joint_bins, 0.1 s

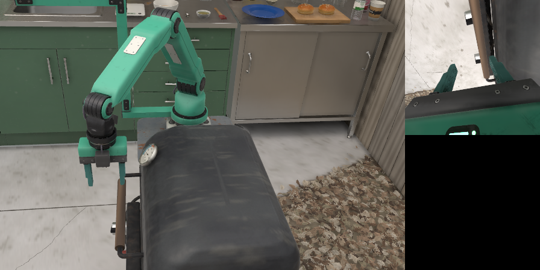R joints 31 32 78 69 -31, 460 -272 998, 0 0 -100, 0 100 0, 68. Camera 1257 -181 1688, -81 15 -57, 14 99 6

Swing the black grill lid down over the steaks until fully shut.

done
